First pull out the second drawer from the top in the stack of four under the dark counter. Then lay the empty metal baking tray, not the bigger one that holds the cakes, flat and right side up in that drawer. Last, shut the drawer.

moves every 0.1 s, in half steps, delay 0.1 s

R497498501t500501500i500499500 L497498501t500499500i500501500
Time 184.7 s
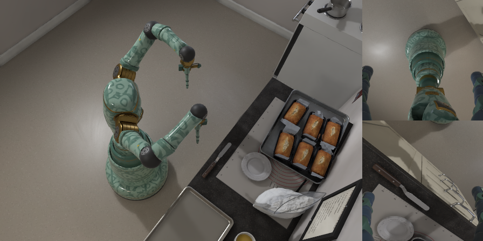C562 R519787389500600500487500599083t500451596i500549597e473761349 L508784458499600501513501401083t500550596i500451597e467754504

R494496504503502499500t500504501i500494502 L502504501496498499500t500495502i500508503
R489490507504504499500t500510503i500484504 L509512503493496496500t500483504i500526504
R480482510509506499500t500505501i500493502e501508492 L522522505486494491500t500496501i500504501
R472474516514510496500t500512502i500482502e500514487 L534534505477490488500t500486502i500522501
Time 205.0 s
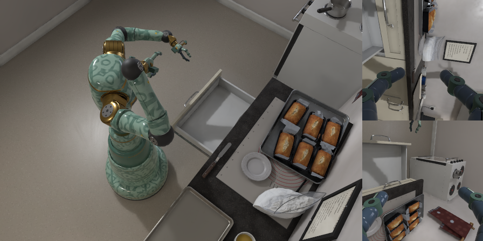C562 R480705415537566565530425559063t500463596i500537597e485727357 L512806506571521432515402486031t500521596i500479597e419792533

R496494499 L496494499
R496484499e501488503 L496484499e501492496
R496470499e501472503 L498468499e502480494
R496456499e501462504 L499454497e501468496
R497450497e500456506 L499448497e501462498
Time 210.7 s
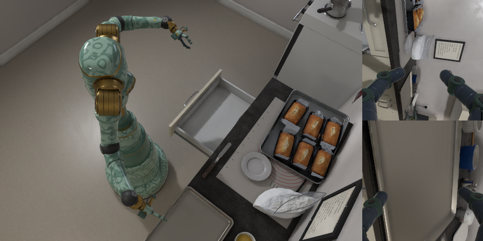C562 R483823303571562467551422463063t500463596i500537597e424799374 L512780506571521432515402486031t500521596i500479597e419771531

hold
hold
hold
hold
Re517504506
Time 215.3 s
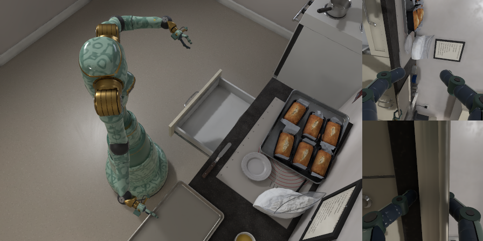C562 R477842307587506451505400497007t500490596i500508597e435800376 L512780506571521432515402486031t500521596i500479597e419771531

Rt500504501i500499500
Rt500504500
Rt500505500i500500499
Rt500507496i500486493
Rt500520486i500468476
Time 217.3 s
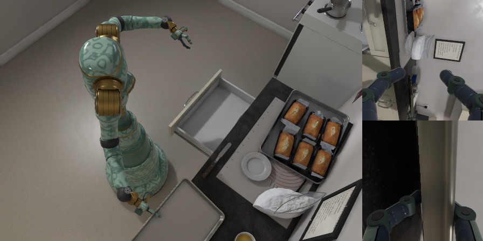C562 R482817304582537456530407477000t500497595i500505595e423800381 L512780506571521432515402486031t500521596i500479597e419771531

R524438479518500523500
R522440480518500523500
R516450482515502518500
R510464489511502512500
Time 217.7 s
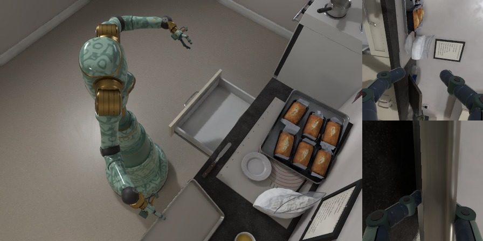C562 R487805300573557462546418466000t500496594i500504595e426797369 L512780506571521432515402485031t500521596i500479597e419771531

R506476496506500506500
R501486498
Ri500464455e508502503
hold
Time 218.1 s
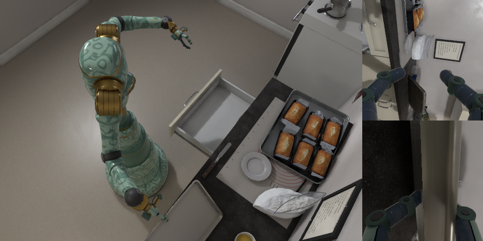C562 R489800298569564465551424461000t500496594i500504595e428795362 L512780506571521432515402485031t500521596i500479597e419771531

hold
hold
R497488503
R498476506496502499500
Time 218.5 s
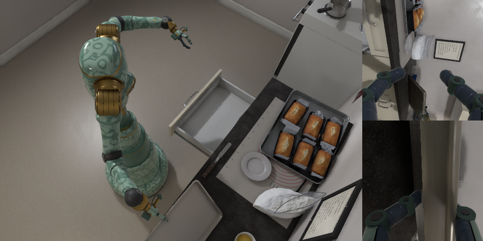C562 R489800298569564466551424461000t500496594i500504595e429795363 L512780506571521432515402485031t500521596i500479597e419771531

R499460508
R501444511499504497500
R502426513499506497500i500466458
R503414518499506497500
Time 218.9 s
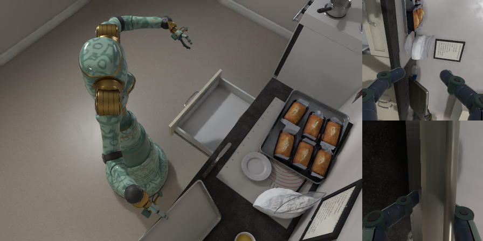C562 R489792299568564464551424460000t500494594i500502595e430794361 L512780506571521432515402485031t500521596i500479597e419771531

R504406520499506497500
R504404518499506497500
R504404518499506497500
R504404520499508497500
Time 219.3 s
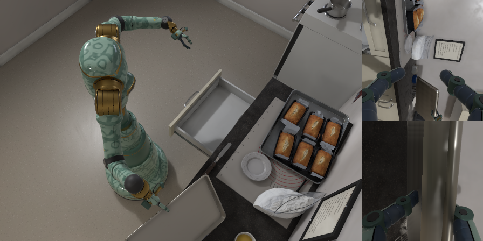C562 R491773303566564461549424457000t500494594i500502595e433790353 L512780506571521432515402485031t500521596i500479597e419771531

R505410523
R508420526498504499500e512452451
R518438534500502500500e493448451
R526456542500496500500e487452458
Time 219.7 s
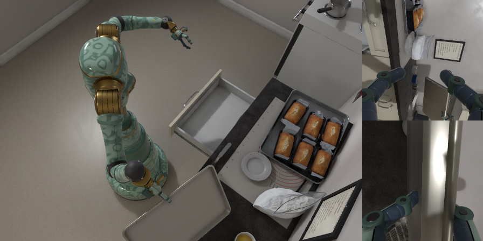C562 R493755307564565458547424455000t500494594i500502594e438781343 L513780506571521432515402485031t500521596i500479597e419771531

R536480550501492503500e486458466
R545498559501490504500e491462472
R552512566501488503500e504472482
R554520566503486503500
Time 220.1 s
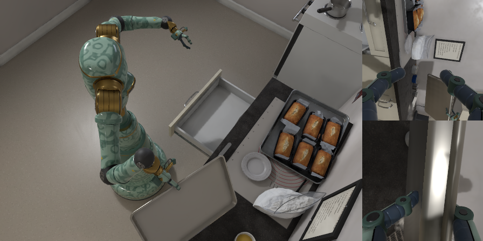C562 R500750316563567462551427455000t500494594i500502595e436771335 L512780506571521432515402485031t500521596i500479597e419771531

R556522567503484505500
R555522569503484505500
R553522568503486505500
R555522569503486503500
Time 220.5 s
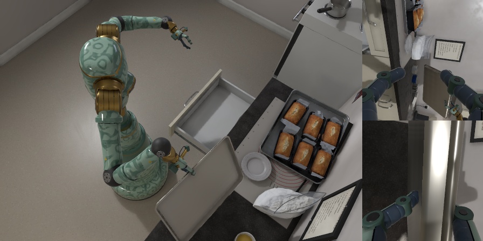C562 R515756333563572472560431460000t500494594i500502595e441766332 L513780506571521432515402485031t500521596i500479597e419771531

R557520570503484503500i500466459
R555520569503484503500
R554522566503486503500e559474507
R554522566503486503500e569506527
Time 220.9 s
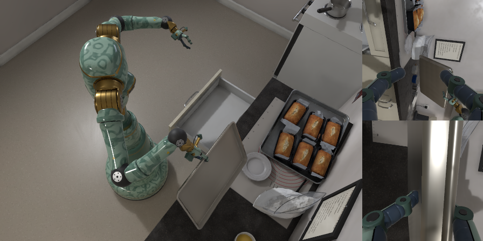C562 R527763348562576481568436465000t500494594i500502595e450757330 L513780506571521432515402485031t500521596i500479597e419771531

R553518568503486503500
R547514573503488503500
R534506575501490503500t500532470
R520498578500494500500
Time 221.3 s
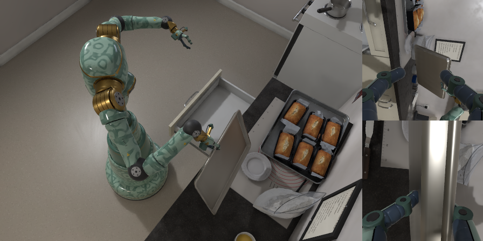C562 R538768361560579489573440469000t500494594i500502595e465761338 L513780506571521432515402485031t500521596i500479597e419771531

R504492582501500498500
R491484583
R480478586499506496500
R473474588497510495500t500531471
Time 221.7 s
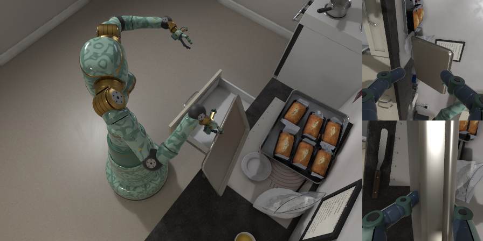C562 R542768381559580491575441470000t500494594i500502595e476765349 L513780506571521432515402485031t500521596i500479597e418771531

R472472590497510495500e548486552
R472472590499508496500e549464542
R471474587499508496500e550450540
R471474587497508497500e553426537
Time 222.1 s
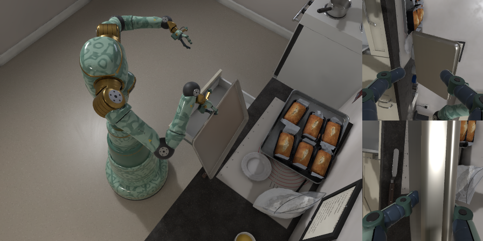C562 R537763398560579487572439466000t500494594i500502595e486763360 L512780506571521432515402486031t500521596i500479597e418771531

R471474587497510497500e552406539
R471474585499510496500e546406553
R471472585499510496500e537412565
R471472585497510495500e528420579
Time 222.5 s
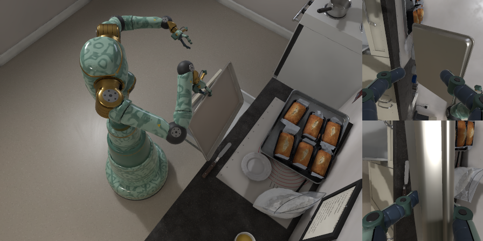C562 R531758420560578481568438462000t500494594i500502595e497745369 L513780506571521432515402486031t500521596i500479597e418771531

R471472585497510495500e520428587
R471472587499510496500e509434592 Le506502500
R471472587499508496500e499436592
R471472585497508495500e487432595
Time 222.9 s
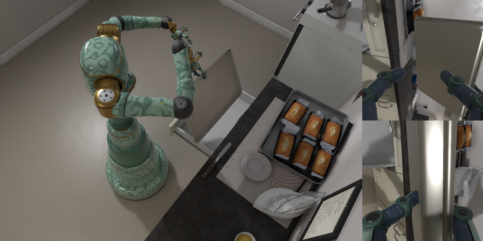C562 R525753440560576476564436457000t500494594i500502595e501729388 L512781506571521432515402486031t500521596i500479597e418771531

R473474582497510495500e477436594
R472476577499508497500e468442589
R476478566499506497500e466454577
R481480551499506496500e468468563
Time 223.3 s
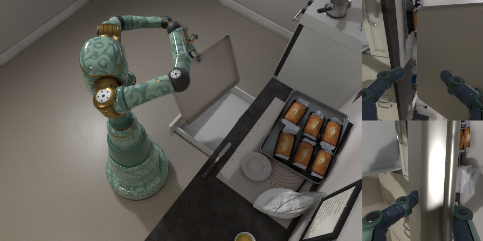C562 R520749459560575471560434454000t500494594i500502595e497715408 L512781506571521432515402486031t500521596i500479597e418771531

R487484534e475478544
R489490520499502497500e481488532
R493492508e489496520
Re495498509
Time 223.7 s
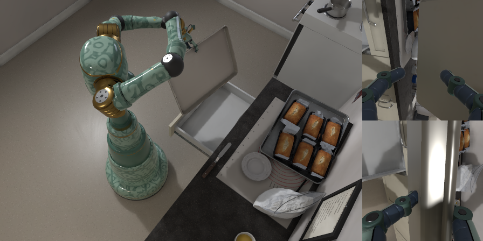C562 R518746468560574469557434452000t500493594i500502595e492710418 L512781506571521432515402486031t500521596i500479597e418771531

hold
hold
hold
hold
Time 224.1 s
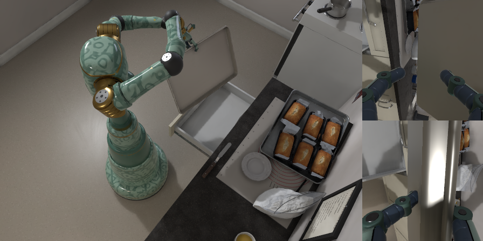C562 R517746468559574469557434452000t500493594i500502595e491710418 L512780506571521432515402486031t500521596i500479597e418771531

hold
R496496494
R496496494496500499500
hold
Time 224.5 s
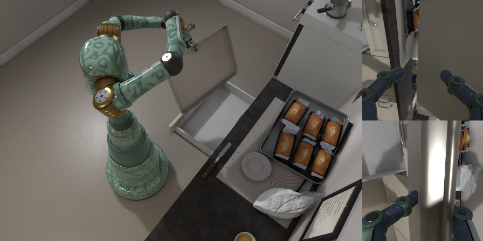C562 R517746468559574469557434452000t500493594i500502595e491710418 L512781506571521432515402486031t500521596i500479597e418771531

R497494497499500497500
hold
R497496497 L497500497
R497502497e501514503 L497504497e504508499
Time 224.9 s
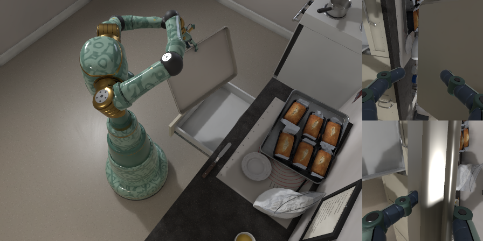C562 R517746468559574468557433452000t500493594i500502595e491709418 L512781506571521432515402486031t500521596i500479597e418771531

R497510497e505528504 L497512497e504516499
R497518497e506538502 L499518497e504524499
R497524497e505544504 L499526497e504530499
R497530497e505548504 L497532497e502536501
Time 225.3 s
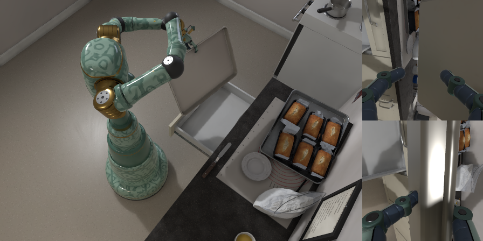C562 R517749468559574468557434452000t500493594i500502595e492715418 L513784506571521432515402486031t500521596i500479597e419774531

R495536496e505552504 L497538497e503542499
R495542496e505556504 L497544497e503546497
R497544497e505558504 L497548497e503546497
R497542497e505556504 L497544497e503544497
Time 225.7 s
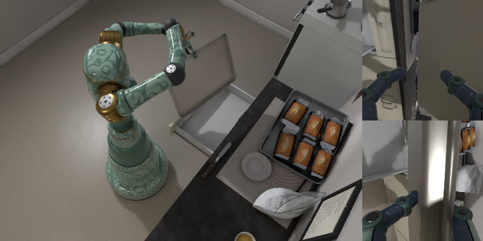C562 R517758468560574468557433452000t500493594i500502595e494727418 L512793506571521432515402486031t500521596i500479597e419783530

R497536497e503548505 L499538497e504542499
R497536497e501544504 L497538497e504542499
R497534497e501538504 L496536499e504540501
R497534497e501536504 L496536499e504540499
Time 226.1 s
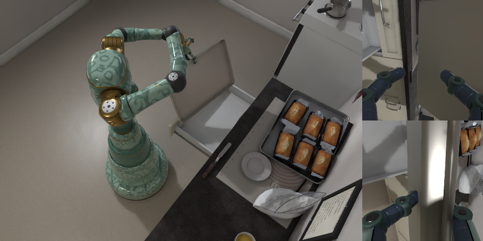C562 R517768468559574468557433452000t500493594i500502595e495738418 L512803506571521432515402486031t500521596i500479597e419792530

R496532499i500467460e501536504 L499536497e504540499
R497536497e501536504 L499538497e504542499
R497536497e501536504 L497536497e504542501
R497536497e501540504 L497538497e502542501
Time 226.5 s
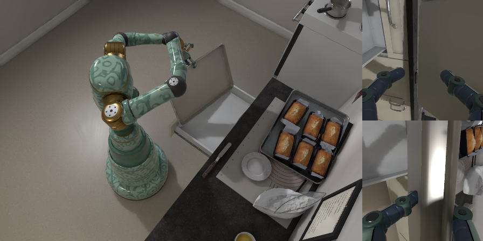C562 R517777468560574468557433452000t500493594i500502595e496746418 L513811506571521432515402486031t500521596i500479597e419801530

R496536499e501538504 L499538497e504542501
R496538499e501538504 L499540497e504544499
R497540497498500499500e503540503 L497542497e503544499
R497538497e503540503 L497540497e503542499
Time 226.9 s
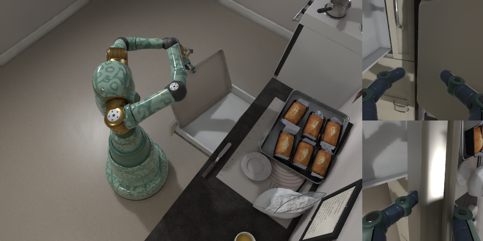C562 R517786468559574468557433452000t500493594i500502595e497755418 L513821506571521432515402486031t500521596i500479597e419811530

R497534497e503536503 L498538499e504540499
R497530497e501532503 L498532499e504538501
R497534497e501536503 L497536497e504540501
R496538499e503540503 L497542497e503544499
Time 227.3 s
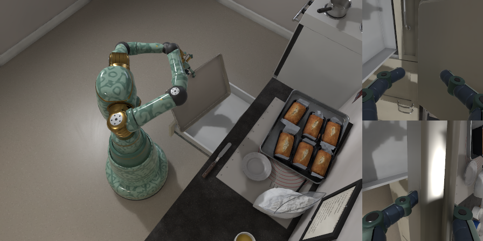C562 R517795468559574468558434452000t500493594i500502595e497764418 L513829506571521432515402486031t500521596i500479597e419819530

R496536499e503538503 L497540497e504542499
R497532497e503534503 L497536497e504540501
R497534497e503536503 L499536497e504542499
R499534497e503536503 L499536497e504540499
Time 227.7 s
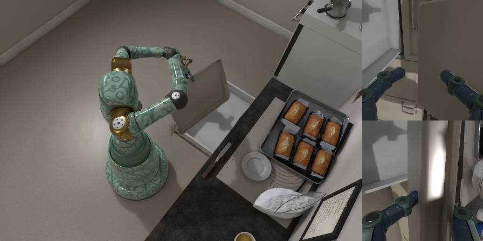C562 R517804468559574468558434452000t500493594i500502595e498772419 L512839506571521432515402486031t500521596i500479597e419828530

R498534499e503534503 L499536497e504540499
R496532499e503534503 L496534499e504538501
R497536497e503536503 L496536499e503540499
R497532497e503532503 L499534497e504540499
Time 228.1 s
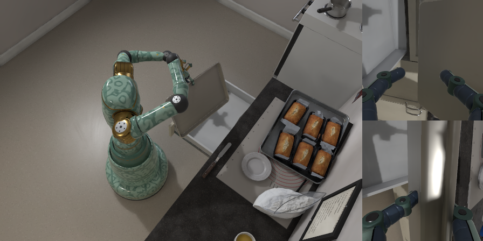C562 R517812468559574468558434452000t500493594i500502595e499780419 L512847506571521432515402486031t500521596i500479597e419837530

R497532497e503532503 L499534497e504540499
R496534499e503534503 L499536497e504540499
R496534499e503534503 L497536497e504540501
R497534497e503536503 L496536499e502542501
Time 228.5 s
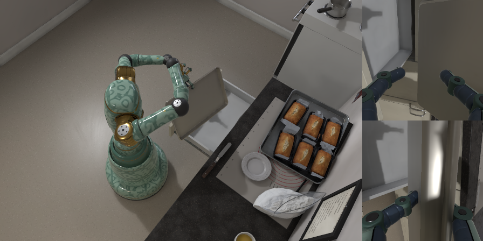C562 R517821468559574468558434452000t500493594i500502595e500788419 L513856506571521432515402486031t500521596i500479597e419846530

R497536497e505538504 L498538499e503544499
R496532499e503534503 L499536497e504542499
R496526499e503530503 L499530497e504538501
R497520497e503526503 L497522497e503532503
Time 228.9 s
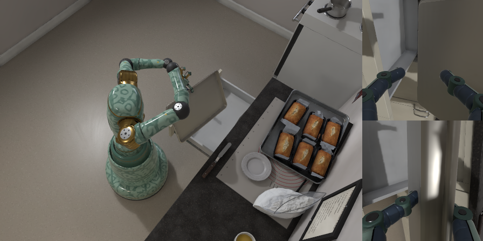C562 R517829468559574468558434452000t500493594i500502595e501796419 L512863506571521432515402486031t500521596i500479597e419855530

R497512497e501518503 L497514497e502524501
R496504499 L498506499e503514499
R496500499499500497500
hold
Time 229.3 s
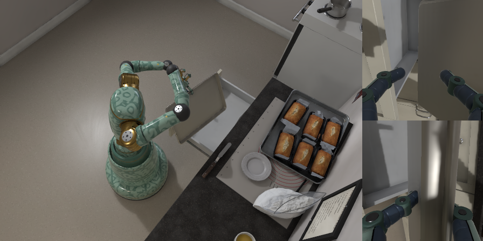C562 R517833468559574468558434452000t500493594i500502595e502800419 L512868506571521432515402486031t500521596i500479597e419860530

hold
R508492501503498499500e497490497
R524484504508498503500e494478492
R542476508513496506500e494474487
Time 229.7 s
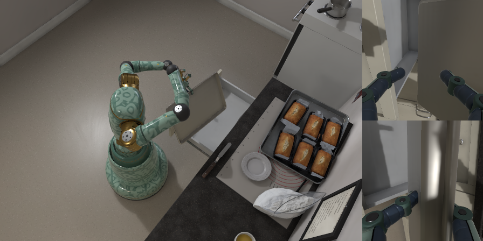C562 R518833468559575470558434452000t500493594i500502595e502799419 L512868506571521432515402486031t500521596i500479597e419860530

R557470513519492506500e497480484
R566472518523492506500e502496488
R570480519528492505500e508510490
R568492518531490502500t500532469e514524490
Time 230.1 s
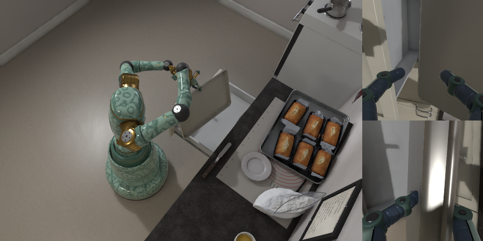C562 R528829471556581481563443447000t500493594i500502595e502796416 L512868506571521432515402486031t500521596i500479597e419860530

R566500518532490498500
R562508510528492497500 L497498497
R554516503521490494500
R547522491511488493500
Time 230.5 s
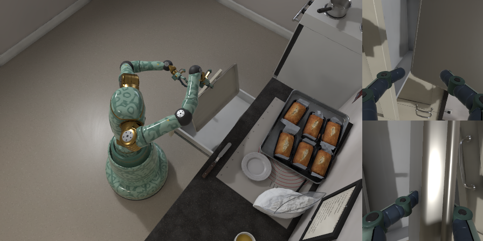C562 R544828476555583504568458440000t500494594i500502595e505801413 L512868506571521432515402486031t500521596i500479597e419860530

R543526479503486492500
R539530471497484491500
R537530470495484490500
R537530470495486490500
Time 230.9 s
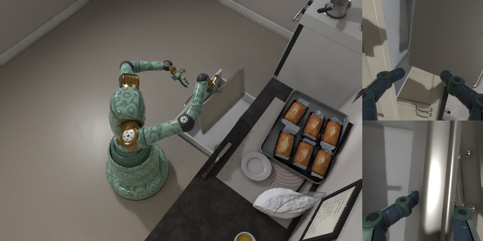C562 R556835473558580515572458445000t500494594i500502595e508807408 L512868506571521432515402486031t500521596i500479597e419860530

R537530470495486490500
R538528468495486490500
R537530470494486492500
R535530472494486492500
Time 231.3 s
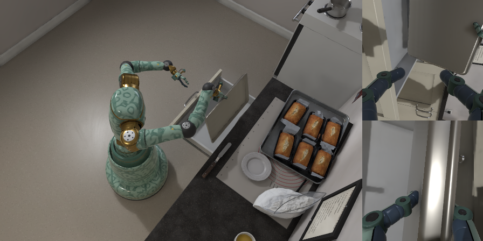C562 R566843467561577518575451455000t500494594i500502595e510812402 L512868506571521432515402486031t500521596i500479597e419860530

R530530474496490492500
R524530479497494495500e501518496
R519530481e501514503
R513530485
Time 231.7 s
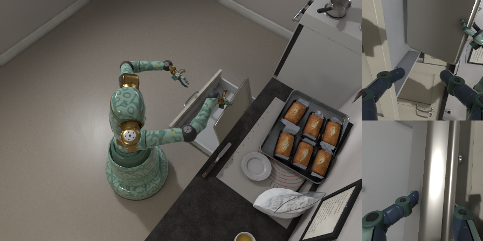C562 R572850462562575521576447462000t500494594i500502595e511817400 L512868506571521432515402486031t500521596i500479597e418860530

R508530488t500532471
R496528499499502496500
R482524509499504496500
R471522518499506496500
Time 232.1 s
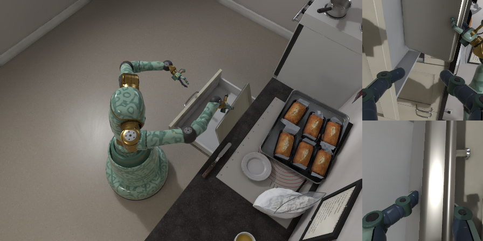C562 R575859460563575520576446463000t500494594i500502595e511821400 L512868506571521432515402486031t500521596i500479597e418860530

R465528522499508496500
R465534522497510495500
R468538521497510495500
R473544518499510496500
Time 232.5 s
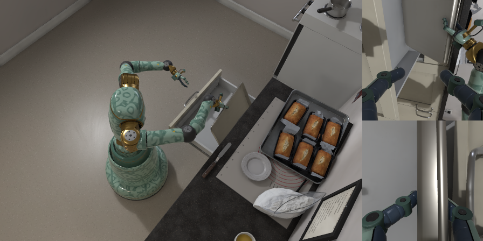C562 R569865465567573515571443459000t500494594i500502595e511824403 L512868506571521432515402486031t500521596i500479597e419860530

R476548515499510496500t500530475i500467464e492526529
R480550510499510497500t500528479i500470472e492526531
R484550509499508497500t500522486i500476482e490530530
R485550508500506500500t500509496i500491495
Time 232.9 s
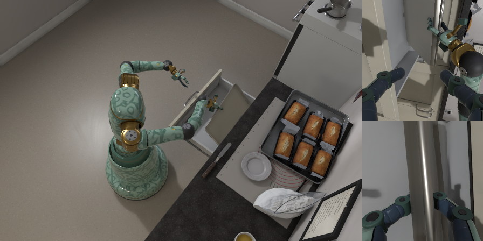C562 R564876469570571509566440455000t500493595i500502595e509829409 L512868506571521432515402486031t500521596i500479597e419860530

R485548508501504503500t500500499i500499500
R485546506504502506500t500499499i500502500
R487546506506502506500t500503498i500499500
R490546505506500506500t500502498i500502500
